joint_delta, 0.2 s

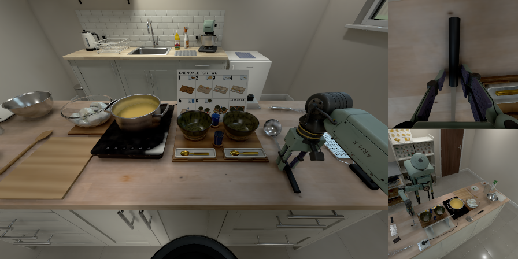R joints 99 99 -78 103 -78 99 -167, 563 -347 22, 0 0 -100, 10 99 0, 34. Torso joints 619. Base. Head 0 40. Camera 241 0 458, 76 0 -64, 0 -100 0

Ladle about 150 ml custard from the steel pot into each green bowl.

R500500500500500500500466
